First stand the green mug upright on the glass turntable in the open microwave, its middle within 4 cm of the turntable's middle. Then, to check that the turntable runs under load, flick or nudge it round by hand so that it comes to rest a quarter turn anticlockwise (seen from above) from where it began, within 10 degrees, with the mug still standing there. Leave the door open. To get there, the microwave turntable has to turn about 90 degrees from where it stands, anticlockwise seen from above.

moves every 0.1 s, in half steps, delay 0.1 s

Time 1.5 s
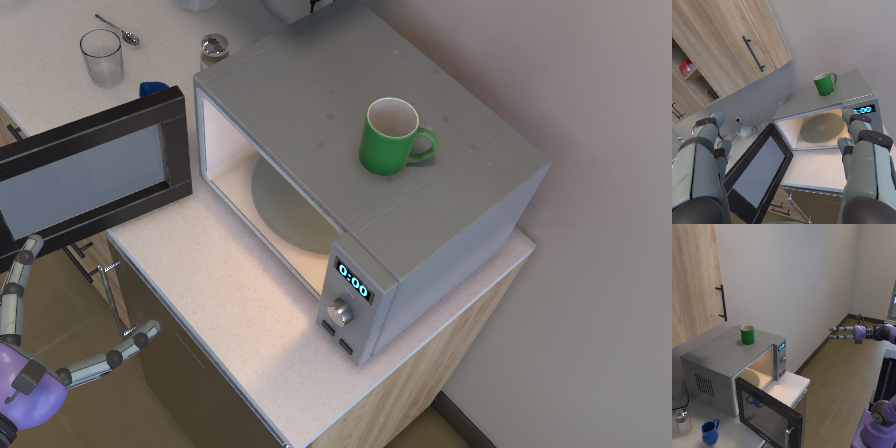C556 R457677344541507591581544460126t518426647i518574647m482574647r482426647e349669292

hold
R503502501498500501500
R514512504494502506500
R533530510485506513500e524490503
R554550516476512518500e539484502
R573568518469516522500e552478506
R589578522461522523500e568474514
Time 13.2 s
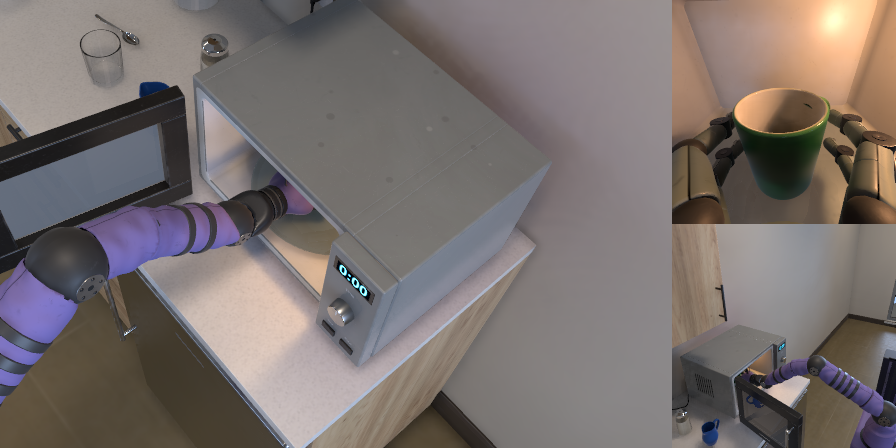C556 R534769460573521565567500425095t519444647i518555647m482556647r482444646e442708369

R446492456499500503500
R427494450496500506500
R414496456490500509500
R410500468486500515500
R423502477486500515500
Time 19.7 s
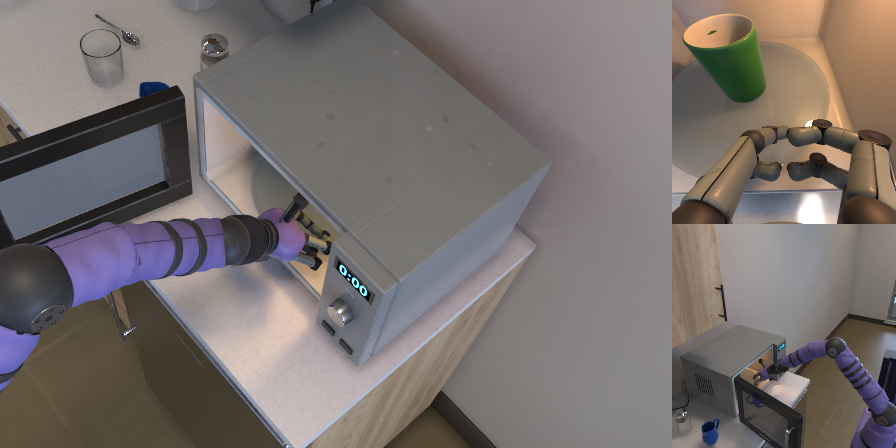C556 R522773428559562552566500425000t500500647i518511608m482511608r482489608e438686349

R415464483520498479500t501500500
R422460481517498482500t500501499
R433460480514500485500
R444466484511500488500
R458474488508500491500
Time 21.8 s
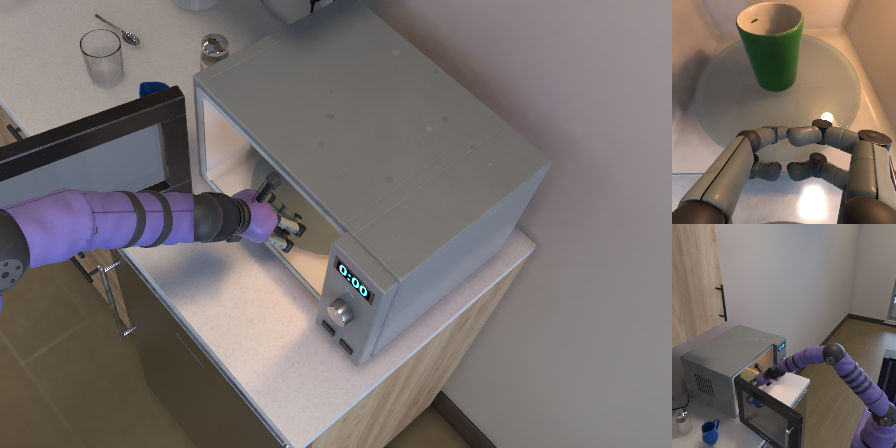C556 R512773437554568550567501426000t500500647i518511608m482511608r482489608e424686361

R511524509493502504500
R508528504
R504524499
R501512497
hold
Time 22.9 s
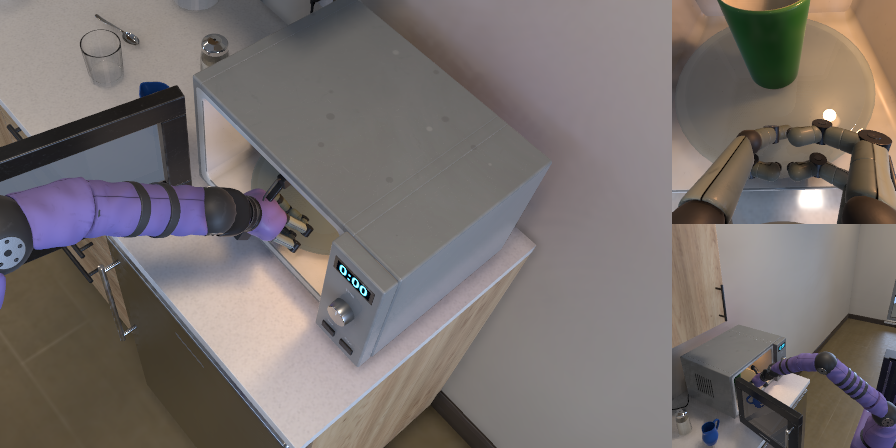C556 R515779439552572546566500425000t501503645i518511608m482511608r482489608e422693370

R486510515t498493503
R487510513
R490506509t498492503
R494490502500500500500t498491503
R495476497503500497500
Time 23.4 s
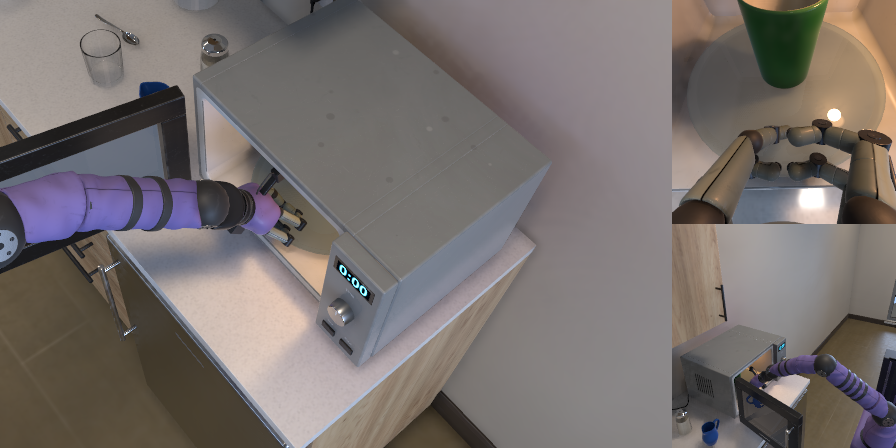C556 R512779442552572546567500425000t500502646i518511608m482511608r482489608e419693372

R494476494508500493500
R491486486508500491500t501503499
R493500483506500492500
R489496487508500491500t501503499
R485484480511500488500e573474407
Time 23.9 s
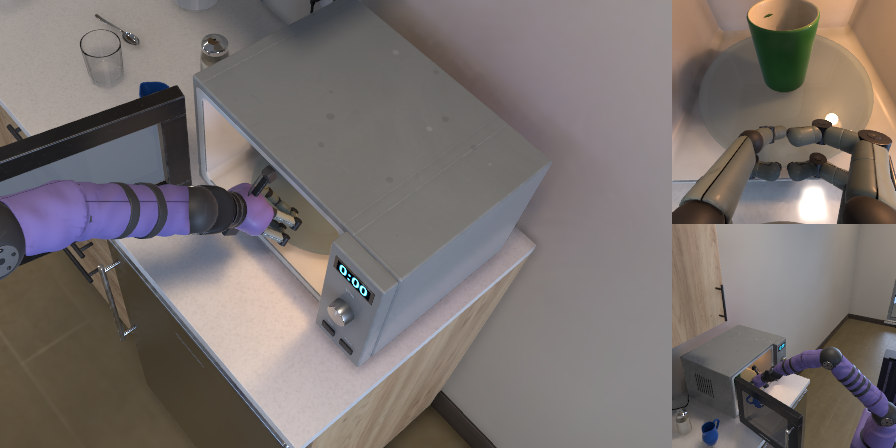C556 R510775440556566550566500425000t499497648i518511608m482511608r482489608e424687363

R480474471514500485500t501502499e564476406
R476472472516498484500e543482425
R469470468516498484500e522482438
R463460451517498482500
R460454441517498482500
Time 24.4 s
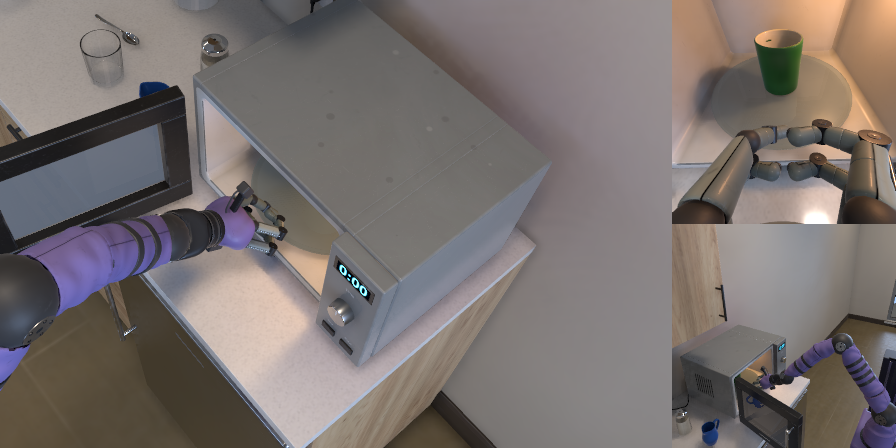C556 R505768432564551557566500425000t500500647i518511608m482511608r482489608e437681341

R465462450512500486500
R479476469508500491500
R491490486
R499498496
hold
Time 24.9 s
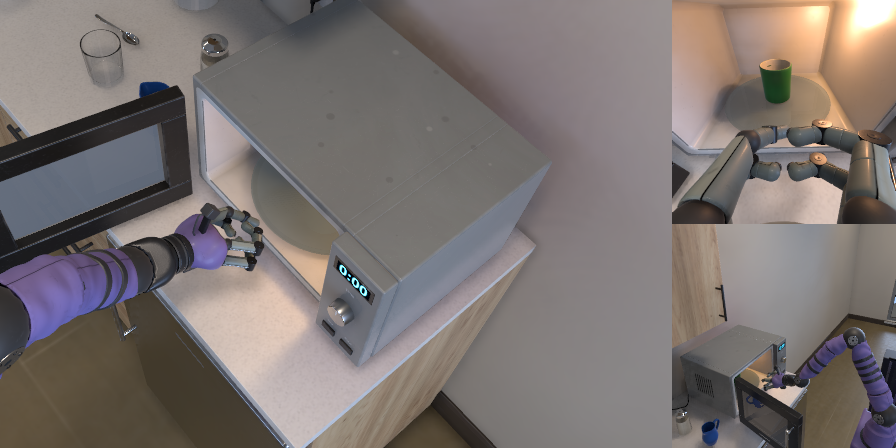C556 R498759421569537562567500426000t501500647i518511608m482511608r482489608e433674331

hold
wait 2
Rt502491504i500502510m500503510r500498510
Rt504468507i500517529m500518529r500483529
Rt512445505i500544538m500544538r500456538
Rt514440498i500553529m500553529r500447529
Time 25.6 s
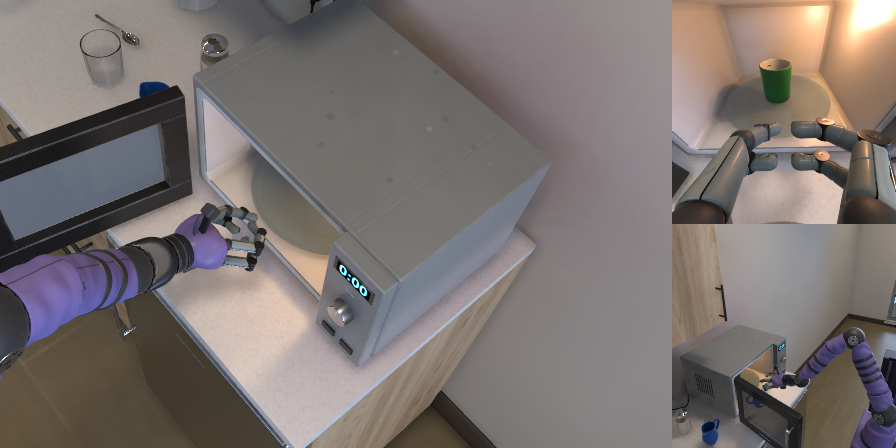C556 R498759422569538562567500426039t505471654i518526636m482527635r482473636e433674331

Rt512456493i500547511m500546511r500453511
Rt507476493r500475500
Rt504491496i500511498m500511498r500490498
hold
Rm500502500
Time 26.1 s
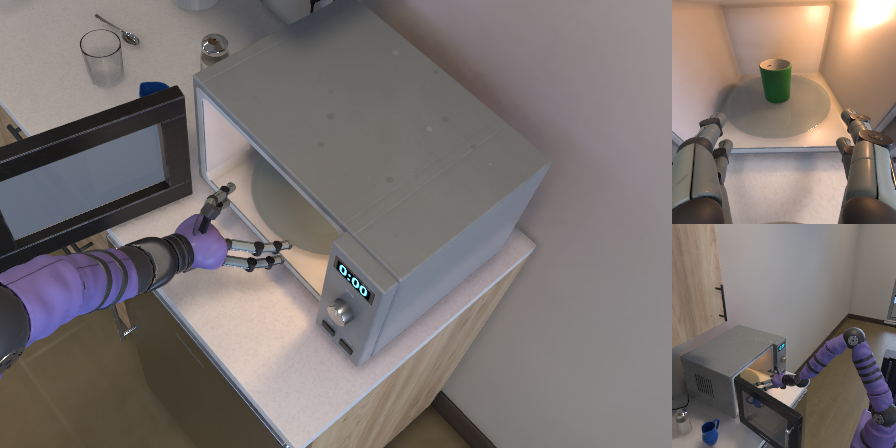C556 R498759422569538562567500426126t518426647i518573647m482573647r482427647e433674331

hold
Rr500499500
hold
hold
hold
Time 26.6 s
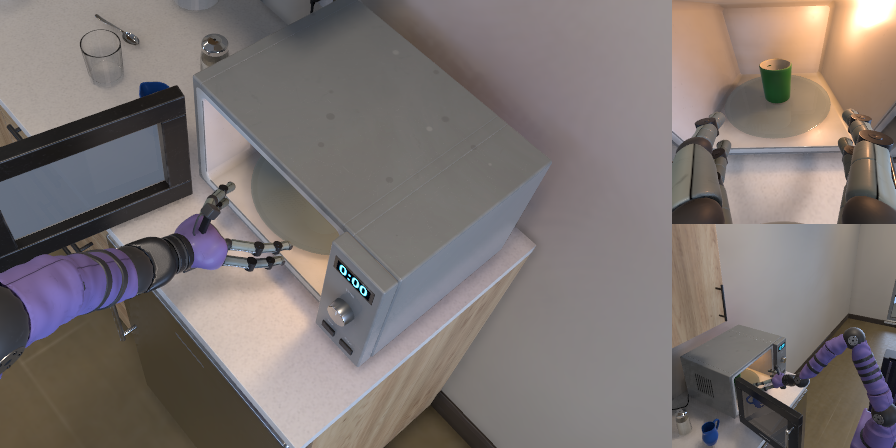C556 R498759422569538562567500426126t519426646i518574647m482574647r482426647e433674331

hold
hold
hold
hold
hold
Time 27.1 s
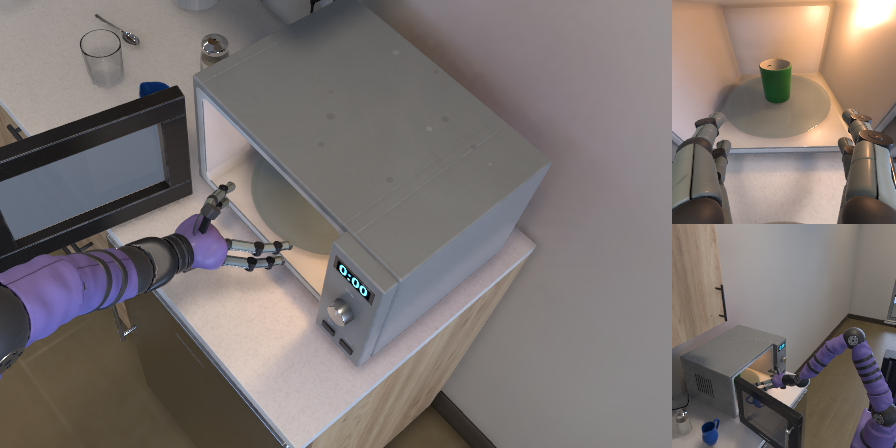C556 R498759422569538562567500426126t519426646i518574647m482574647r482426647e433674331

done
